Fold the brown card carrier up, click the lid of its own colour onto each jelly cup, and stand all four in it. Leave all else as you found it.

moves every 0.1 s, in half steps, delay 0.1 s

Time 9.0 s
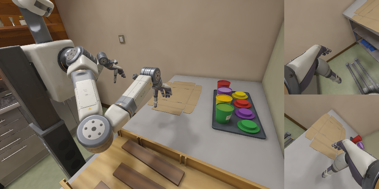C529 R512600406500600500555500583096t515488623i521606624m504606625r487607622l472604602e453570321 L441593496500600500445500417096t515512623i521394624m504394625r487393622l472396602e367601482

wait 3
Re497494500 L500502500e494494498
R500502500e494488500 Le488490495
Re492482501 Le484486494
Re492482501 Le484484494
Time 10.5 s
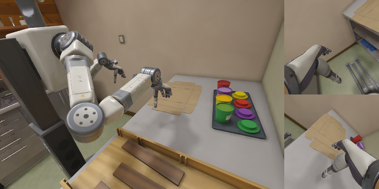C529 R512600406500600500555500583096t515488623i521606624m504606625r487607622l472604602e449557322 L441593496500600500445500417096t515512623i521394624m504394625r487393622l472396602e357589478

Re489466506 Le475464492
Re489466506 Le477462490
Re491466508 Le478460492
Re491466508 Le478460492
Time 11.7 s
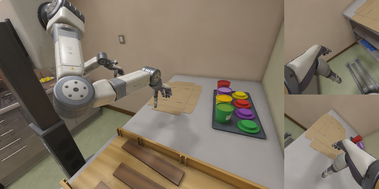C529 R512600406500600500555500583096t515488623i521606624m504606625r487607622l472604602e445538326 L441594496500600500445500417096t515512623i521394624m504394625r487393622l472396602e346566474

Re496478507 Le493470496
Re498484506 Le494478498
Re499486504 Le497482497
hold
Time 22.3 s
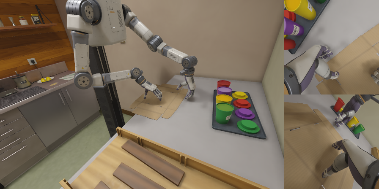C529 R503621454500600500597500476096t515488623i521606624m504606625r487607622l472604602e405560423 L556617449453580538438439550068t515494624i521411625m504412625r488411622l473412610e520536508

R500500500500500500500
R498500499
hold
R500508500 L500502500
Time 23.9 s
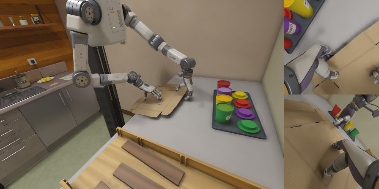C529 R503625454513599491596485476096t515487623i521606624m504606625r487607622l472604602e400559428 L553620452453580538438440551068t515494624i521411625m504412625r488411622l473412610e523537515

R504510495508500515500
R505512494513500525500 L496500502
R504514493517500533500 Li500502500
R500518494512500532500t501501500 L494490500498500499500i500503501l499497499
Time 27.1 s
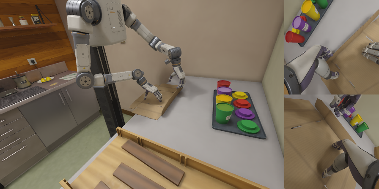C529 R503624454493600501597507476096t515488623i521606624m505606627r487607622l472604602e408561424 L548604466466588532436453561065t515494624i521416626m504412625r487411622l473410609e526540545

Rm499500498
Li500498500
L500502500
hold
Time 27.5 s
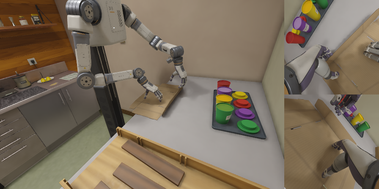C529 R503623454492600502597509476096t515488623i521606624m504606625r487607622l472604602e408561424 L548604466466588533437453562067t515494624i521412625m504412625r487411622l473410609e526540545

L501504498
R500502500 L501504498
R500502500 L500504500
hold
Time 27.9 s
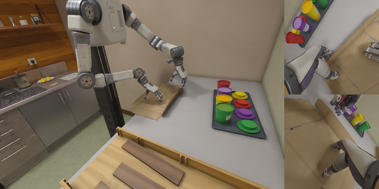C529 R503623454491600502597509476096t515488623i521606624m504606625r487607622l472604602e409561424 L549604466466588533437453561068t515494624i521412626m504412625r487411622l473410609e525540544

hold
R512498495500488497500t500512501i500491501m500488500r500488500l500491505 L514500515t500512500i500489500m500488500r500489500l500491496
R522496493500474494500 L529496530502502501500t500518499i500483499m500482500r500485500l500488495
R532498488500462494500t500507501i500493501m500495500r500491500e535492435 L540494542503502503500i500486498l500490495
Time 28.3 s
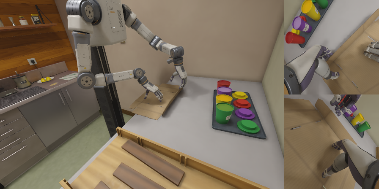C529 R505623453492600501598508480090t515495624i521600625m504599625r488599622l472599605e410561421 L550604468466588533437453561082t515501625i521404626m504405626r487404622l473405607e526540546

R533502489500460494500t500501500m500499500r500497500e540488432 L543496542503502503500r500493500l499493497
R536502486501458493500t500508501i500495501m500497500 L543498545503502503500r500496500l499496498
R533504489501458493500t500502500i500497500m500497500 L546496548503502503500
R532508488502460494500t500510500i500496500m500497500 L545494546
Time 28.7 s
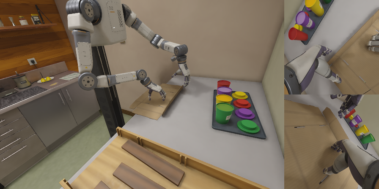C529 R511623451497600499600503507077t515502625i521594626m504594625r488594622l472595607e418558408 L558603476465587535438451561096t515512623i521394624m504394625r487394622l472396602e528537550

R528514489502464494500t500498499i500500499m500499500 L543494545502502501500
R515530492501476496500 L538496541502502501500
R501544496500490500500 L535496536502502501500
R493540499m500501500 L522498524502502501500
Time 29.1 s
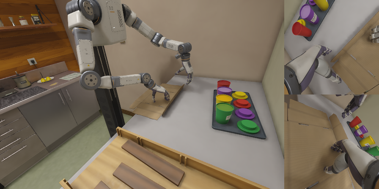C529 R517626449501600500596499528076t515501624i521593625m504591625r488594622l472595607e425556402 L566602484465586536440449562096t515512623i521394624m504394625r487393622l472396602e530534554

R487542497t500500501m500504501 L511500512
Rm500505502
Ri500500501m500506502 L508504499
Rm501507502
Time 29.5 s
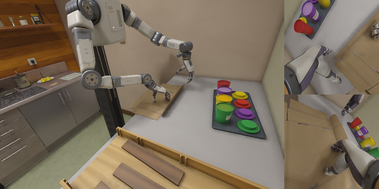C529 R517626450500600500596500527076t515500624i521593625m504589624r488594622l472595607e425556402 L568602487465586537440449562096t515512623i521394624m504394625r487393622l472396602e530534554

Rm501508502 L504502498
Rm501509502
Ri501501500m501510502
hold
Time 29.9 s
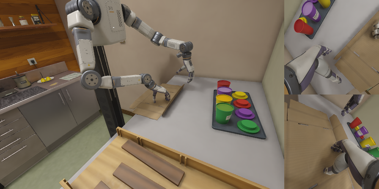C529 R517626449501600500596499527076t515500624i521593626m504590625r488594622l472595607e425556402 L568602487465586537440449562096t515512623i521394624m504394625r487393622l472396602e530534554

Rt501501500m501511501 L507502498
Ri500502499m501512501
Rm501513501
L505502497
Ri500499500m500514502
hold
Rm500515502 L503520500
Rt501500501 L499548502
Rm501516502 L491568508
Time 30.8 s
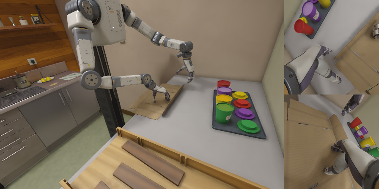C529 R517626449501600500596499527076t515501624i521593625m504591625r488594622l472595607e425556402 L568603487465586537440449562096t515512623i521394624m504394625r487393622l472396602e530534553

Rm501517502 L483570514
Rm501517501 L473546525e482512530
Rt501499500m501518501 L459518538498502499500
Rm500519500 L446492541497506497500
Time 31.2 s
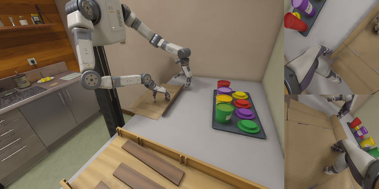C529 R517625449501600500596499527076t515501625i521593625m504591625r488594622l472595607e425556402 L563614491465586537440449562096t515512623i521394624m504394625r487393622l472396602e526537558

L433484538496510499500
L428484520494510498500
Rt501499500 L426490503495508496500
Rm500513501 L428498483495502496500
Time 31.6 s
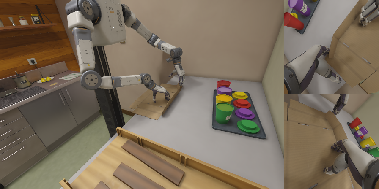C529 R517626450501600500596499527080t514501625i521593625m504597625r488594622l472595607e425556402 L550611497470588536443453567096t515512623i521393624m504394625r487393622l472396602e521537571

Rm500511501 L432506468495492496500
Rt501503501i500498501m500502501 L437514456493484496500
Rt501509501i500495501m500496500 L445520450491478492500i500501501
Rt501515501i500492501m500494500 L455526445485480487500
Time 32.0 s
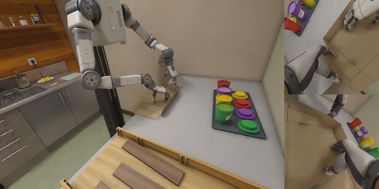C529 R517626450501600500596499528081t514500625i521592626m504600625r488594622l472595607e425556402 L537612491471591530437458565096t515512623i521394624m504394625r487393622l472396602e515542571

Rt502524500i500489501m500492501 L467528443481482479500
Rt502524500 L478524452481488479500i501500500
Rt502523500i500490500 L492516469486492485500
Rt502523500 L508502497498500499500i501497499e506496502
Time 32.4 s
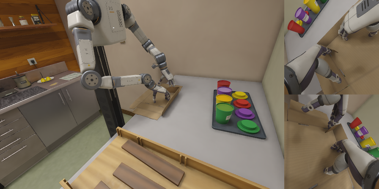C529 R517626450501600500596499528080t514501625i521592626m504599625r488594622l472595607e425556402 L530616481480596517426474562096t515512623i521397625m504394625r487393622l472396602e507548569

L522486527512506513500
Rt502520500i500493500 L536464547520514523500
Rt502517500i500495500m500493500 L548442552519518524500i500497499
Rt501514501i500496501m500494501 L559428545516520519500i500498499
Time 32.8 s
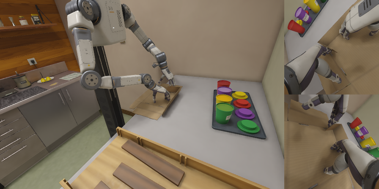C529 R517626450501600500596499528079t514501624i521590625m504599625r488594622l472595607e425556402 L533612487473593525431464563096t515512623i521395625m504394625r487393622l472396602e515542571

Rt501512501i500498501 L565426535511520512500
Rt501509501i500499501m500496501 L554444523506516505500
Rt501507500i500501500 L535470512503508503500
Rt501507501
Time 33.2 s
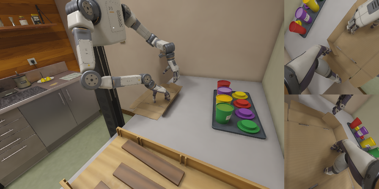C529 R517626450501600501596499528079t514500624i521589626m503598625r488594622l472595607e425556402 L543599494471590534441456568096t515512623i521394624m504394625r487393622l472396602e521535573

Rt501508501 Li500501501
Rt501506501
Rt501505501i500502500
Rt501504501m501497501
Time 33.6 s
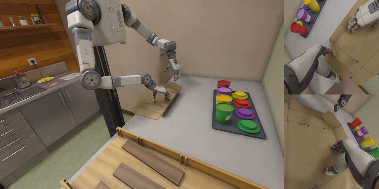C529 R517626450501600501596499528079t514500624i521589626m503598625r488594622l472595607e425556402 L544598494471589534442455568096t515512623i521395624m504394625r487393622l472396602e522535573

Rt501503501i500503500 L503504497498502499500t500495501i500508501m500506500r500506500l500504502
L491506495488506492500t500489501i500515501m500512500r500512500l501509505
Rt501504500i500502500 L475510492478510486500t500485501i500514501m500512500r500511500
Rt501507500i500501500m500497500 L464510490469512481500t500488500i500504500m500512500r500511500l500506503
Rt501509500m500496500 L462510491467512480500t500495500i500503500m500505500r500504500l500506503
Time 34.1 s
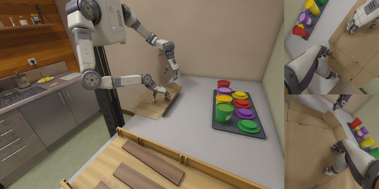C529 R517626450501600501596499528079t514500624i521589626m504598625r488594622l472595607e425556402 L541599493478594527442466574076t515499624i521410626m504406625r487405622l472404607e517535579

Rt501507501 L461510493467512480500i500499500m499500500r500504500l500503501
Rt501505501i500501500 L461512493469512481500t500493500i500504500m500501500l500503501
Rt501504501i500502500 L460514494469512481500t500498500i500502500m500502500
Rt501503501m500497501 L460516497467512480500t500493500i500503500m500503500
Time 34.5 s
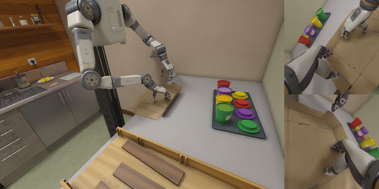C529 R517626450501600501596499528079t514500624i521589625m504597624r488594622l472595607e425556401 L534601491493599507446490583067t515493624i521411626m504410625r487411622l472409608e508535589

L455518501467514480500t500502500i500500499
Rt501503501i500503500 L452518501467514480500t500503500
Rt501502501 L446522501469514481500i500499500
L439528503468514483500
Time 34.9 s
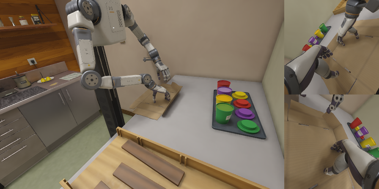C529 R517626450501600501596499528078t514500624i521589625m504597625r488594622l472595607e425556402 L525604491506599485454516587066t515493624i521412625m504412626r487411622l472409609e495535597

L428536507466516484500
Rt501502500 L420542513466518487500
Ri500504500 L413548518466518487500
L409554519468518488500
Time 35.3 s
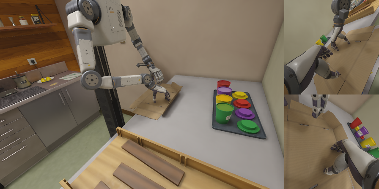C529 R517626450501600501596499528078t514499624i521589625m504597625r488594622l472595607e425556402 L510610492513592463466539586067t515494624i521412625m504412626r487411622l472409609e474539601

L415558519469518489500
L429560515474516491500
L461564506484510494500
L494566495
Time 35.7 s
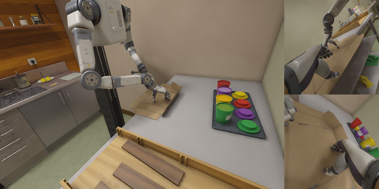C529 R517626450501600501596499528079t514500624i521589625m504597625r488594622l472595607e425556402 L494621495514582445479557579067t515494624i521412625m504412626r487411622l472409609e458543596

L527550481
L537526476
L530488481500498500500
L515462492500496500500
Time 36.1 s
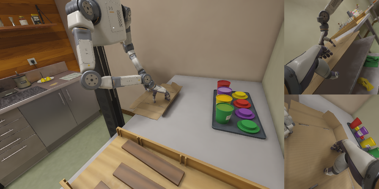C529 R517626450501600501596499528079t514500624i521589625m504597625r488594622l472595607e425556402 L498628492514581443480559579068t515495624i521412625m504412626r487411622l472409609e461547590

L510446495500494500500t499499500
L514444493502494501500t498497500
L522444487502492501500
L530448484502492501500t497494500
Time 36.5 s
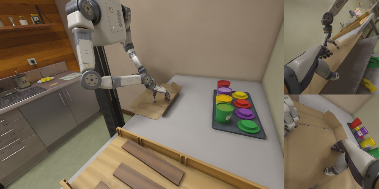C529 R517626450501600501596499528079t514500624i521589625m503597625r488594622l472595607e425556402 L499619492517581444477558578072t517498624i521412625m504412626r487411622l472409609e460544595

L538454477502490501500
L543462474502490501500t497493500
L547472470502490501500
L552482468503492500500t496491501
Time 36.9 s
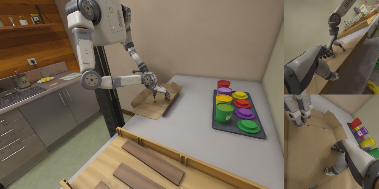C529 R517626450501600501596499528079t514500624i521589625m503597625r488594622l472595607e425556402 L505611488520582446471558576072t516499624i521412625m504412626r487411622l472409609e462544595

L553494466503492500500t496490501
L556506466503490500500t496489501
L553518466502490501500t496488500
L550530469502490501500t496487500
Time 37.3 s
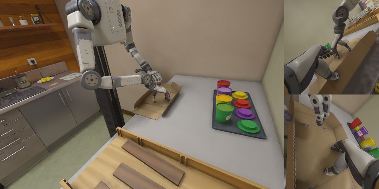C529 R517626450501600500596499528079t514500624i521589625m503597625r488594622l472595607e425556402 L514610482523582448466557575071t516498625i521412625m504412626r487411622l472409609e465548590

L543542474
L537548479503496500500t496490500
L530546484
L526542485t495488500
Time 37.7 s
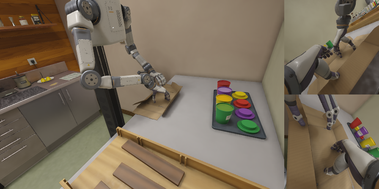C529 R516626450501600500596499528078t513501624i520591625m503598625r488594622l472595607e426556402 L519613479523584451462555575070t516497624i521412625m504412626r487411622l472409609e468550586

Rm501496501 Lt495488500
Lt495488500
Lt494488501
L520528489t494500502i500489500m500489500r500490500l500491496
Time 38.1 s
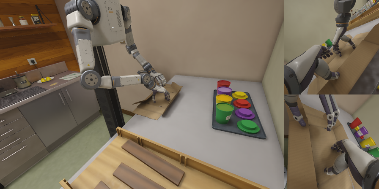C529 R516626450501600500596499528079t513501624i520591625m503598625r488594622l472595607e425556402 L519613480523586453461552576068t516495624i521412625m504412626r487411622l472409609e469550586

L514510493t494506502i500485500m500482500r500482500l500488495
L505490504492498493500t494510500l500489495
L495472522495492496500t494513497i500493499l500494497
L486460546500484500500t494513495
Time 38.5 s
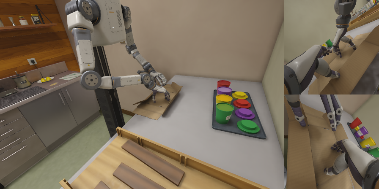C529 R517626450501600501596499528079t514500624i521590625m504597625r488594622l472595607e425556402 L519611480524585453461553575091t514502625i521397625m504395626r487394622l472397603e464549588

L484458573503478503500t497510496
L493468591506476505500
L504480599506478502500t502501500
L514490597506482502500t504499502
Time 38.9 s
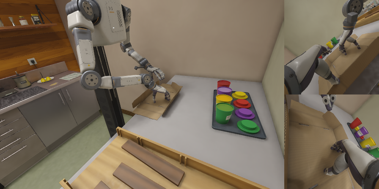C529 R517626450501600500596499528079t514500624i521590625m503597625r488594622l472595607e425556402 L516603495529586459450550570096t510514621i521396625m504394626r487393622l472396602e449541596

L518498589503484503500t504499502
L519500567
L513504537502494501500
L508502512
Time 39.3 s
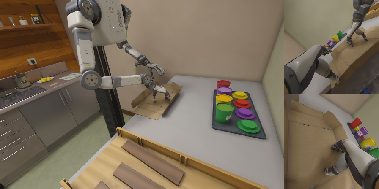C529 R517626450501600500596499528079t514500624i521590625m503597625r488594622l472595607e425556402 L519602511531587463443549566096t514513623i521396625m504394626r487393622l472396602e445534601

hold
hold
hold
L507530495
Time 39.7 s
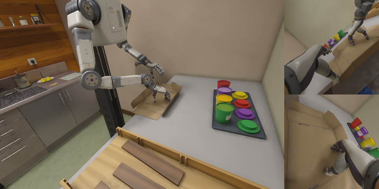C529 R517626450501600501596499528079t514500624i521590625m503596625r488594622l472595607e425556402 L519602512532587463443548566096t514513623i521396625m504394626r487393622l472396602e444534601

L512558492
L519572487500498500500
L528560482
L543534474502496501500
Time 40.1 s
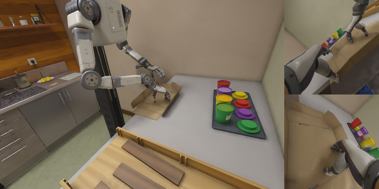C529 R517626450501600501596499528079t514499624i521590625m503596625r488594622l472595607e425556402 L521612510532587463442549565096t514513623i521396625m504394626r487393622l472396602e446541595

L559506469502494501500
L565488461502488501500
L562484453502484501500
L551484441500482503500t500499500
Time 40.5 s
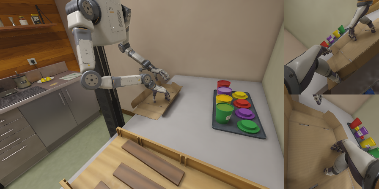C529 R517626450501600500596499528079t514499624i521590625m503596625r488594622l472595607e425556402 L532613503534588466438548562096t515513623i521396625m504394626r487393622l472396602e451547589

L539486430502482504500
L521494426503486503500e495538429
L507502424t501498501e497532434
L490512426503500503500t501498501e496524444
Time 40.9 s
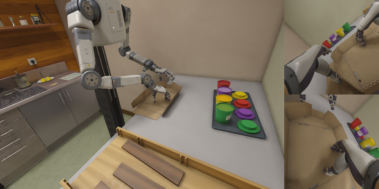C529 R517626450501600501596499528079t514500624i521590625m503597625r488594622l472595607e425556402 L537611492536589470432546556096t515513622i521396625m504394626r487393622l472396602e451554576

L478516428503504505500t501498501
L464520437508506509500
L455522448512506513500
L448520463513506516500
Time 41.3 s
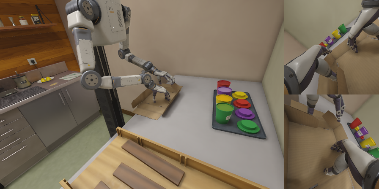C529 R517626450501600501596499528079t514500624i521590625m503596625r488594622l472595607e425556402 L530614478530592474431540561096t515511624i521396625m504394626r487393622l472396602e450557568

L446514474511504515500t501501499
L459508489
L484504497503502503500
L529494509495498496500t501502500
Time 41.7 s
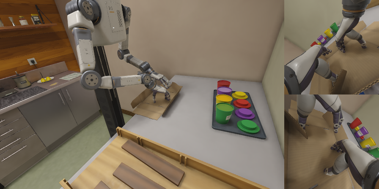C529 R517626450501600501596499528079t514500624i521590625m503597625r488594622l472595607e425556402 L521615476524594478430533564096t515511623i521396625m504394626r487393622l472396602e447557567

L565482522491496489500
L579462547486494485500t500502500
R490538494 L566444565486494485500t499500500
R495518496499500502500 L541432572491494489500
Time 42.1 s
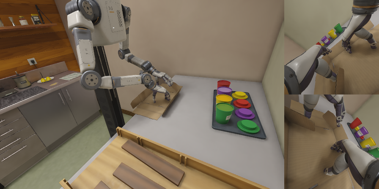C529 R517626450501600501596499528079t514499624i521590625m503596625r488594622l472595607e425556402 L532610481531591473431542560096t516513623i521396625m504394626r487393622l472396602e451555573

R501496498 L520432565495494493500
R503490500500500500500 L509454542
R503490500 L503478518
Rt500499500i500501500m500498500
